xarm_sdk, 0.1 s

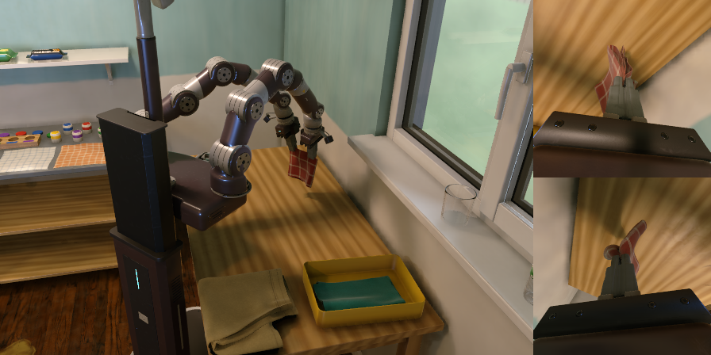R 544 -199 237, 25 10 -96, -97 8 -24, 2. L 557 -99 236, 22 -15 -96, 97 -8 24, 3. Base. Camera -931 -1042 1074, 71 51 -49, 59 -81 1
right.set_servo_cartesian([544.1, -198.9, 236.8, -166.0, 6.9, -93.2])
right.set_gripper_position(20)
left.set_servo_cartesian([557.1, -99.2, 235.7, 166.1, 7.0, 83.4])
left.set_gripper_position(29)
base.move(0.0, 0.0, 0.0)

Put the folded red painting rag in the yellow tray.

right.set_servo_cartesian([542.5, -200.4, 237.6, -165.9, 7.1, -93.3])
right.set_gripper_position(0)
left.set_servo_cartesian([555.7, -100.0, 236.5, 166.0, 6.6, 83.3])
left.set_gripper_position(0)
base.move(-8.0, -16.6, -3.5)
